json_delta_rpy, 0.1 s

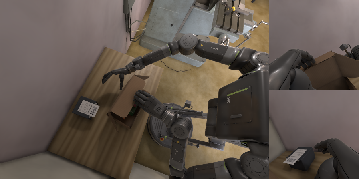R 674 6 134, 10 87 -49, 96 3 26, 96, tips 15 -12 123, 21 106 124, 4 106 125, -12 107 122, -28 105 102. L 469 62 272, 52 -36 -77, -78 16 -60, 73, tips 15 -3 124, 21 -91 125, 4 -91 125, -12 -91 122, -28 -92 108. Base. Camera 520 256 869, 1 -34 -94, -95 -30 10

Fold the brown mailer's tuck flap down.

{"right": {"position": {"x": -2.1, "y": 2.9, "z": 13.7}, "rotation": {"roll": -0.3, "pitch": 0.6, "yaw": 0.1}}, "left": {"position": {"x": 0.0, "y": 0.2, "z": -1.9}, "rotation": {"roll": 0.0, "pitch": -0.1, "yaw": -0.4}, "grip": 0.73}}
